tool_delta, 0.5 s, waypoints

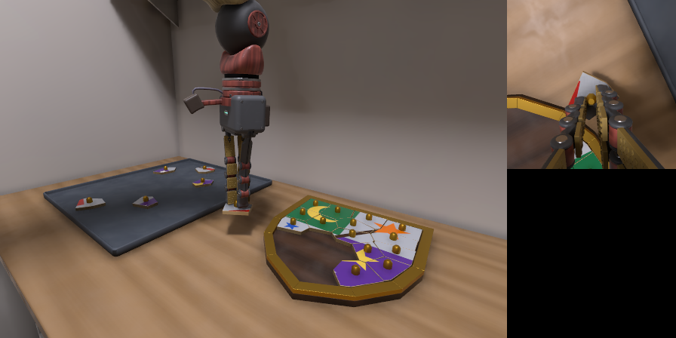R -22 188 447, -1 100 0, -40 0 92, 10. Base. Camera 265, 0 29 96, 100 -1 0

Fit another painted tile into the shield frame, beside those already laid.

R430432522501499489490 B500500500
